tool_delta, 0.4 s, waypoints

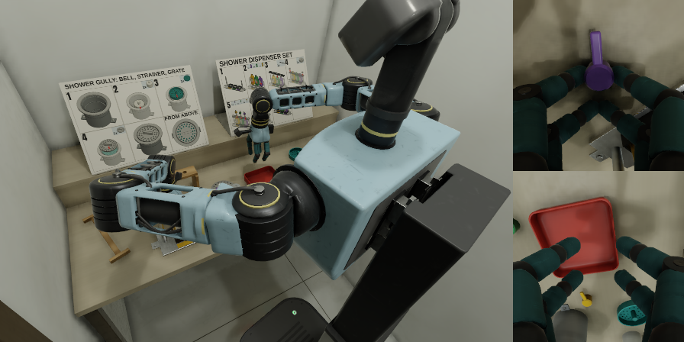R 42 648 820, 0 100 0, -34 0 94, 31, tips 18 -24 131, 19 24 131, -19 24 131, -19 -24 131. L -245 763 614, 0 100 0, 96 0 -26, 17, tips 19 17 131, 19 -16 131, -19 -6 128, -19 7 129. Base. Camera 778, 4 66 75, 100 -6 0

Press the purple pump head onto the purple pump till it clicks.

R500500500500500500501t500500500i500500500m500500500r500500500 L500499459500500500485t500490497i500515495m500506498r500494497 B500500500
